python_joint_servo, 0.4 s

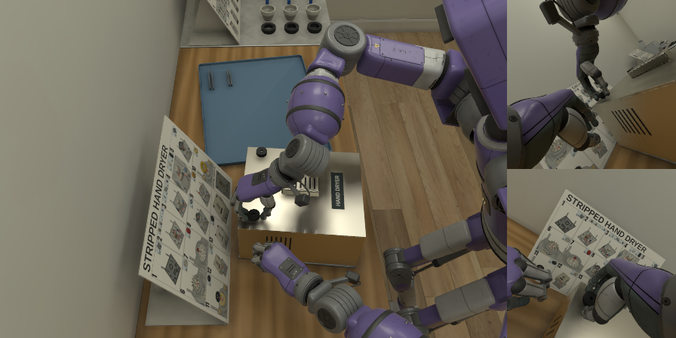R joints 132 15 -104 94 64 -76 92, 574 26 169, 0 1 -100, 99 -12 -1, 26, tips 15 27 124, 25 67 125, 6 68 125, -10 43 56. L joints 88 65 -76 113 59 -10 15, 551 123 132, 41 -41 -82, -58 58 -58, 12, tips 15 -33 125, 23 -60 126, 6 -60 125, -10 -40 66. Torso joints 393. Base. Camera 570 589 1027, 0 -63 -78, -100 1 -1
right.servo_j([2.299, 0.266, -1.818, 1.646, 1.117, -1.330, 1.603])
right.gripper.move(0.026)
right.move_thumb(0.015, 0.027, 0.124)
right.move_index(0.025, 0.067, 0.125)
right.move_middle(0.006, 0.068, 0.125)
right.move_ring(-0.010, 0.043, 0.056)
left.servo_j([1.536, 1.141, -1.327, 1.975, 1.023, -0.169, 0.253])
left.gripper.move(0.012)
left.move_thumb(0.015, -0.033, 0.125)
left.move_index(0.023, -0.060, 0.126)
left.move_middle(0.006, -0.060, 0.125)
left.move_ring(-0.010, -0.040, 0.066)
torso.move(0.393)
base.move(0.000, 0.000, 0.000)

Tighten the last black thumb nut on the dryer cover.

right.servo_j([2.299, 0.267, -1.817, 1.646, 1.117, -1.328, 1.601])
right.gripper.move(0.033)
right.move_thumb(0.015, 0.022, 0.124)
right.move_index(0.024, 0.071, 0.125)
right.move_middle(0.006, 0.070, 0.125)
right.move_ring(-0.010, 0.041, 0.064)
left.move_middle(0.006, -0.061, 0.125)
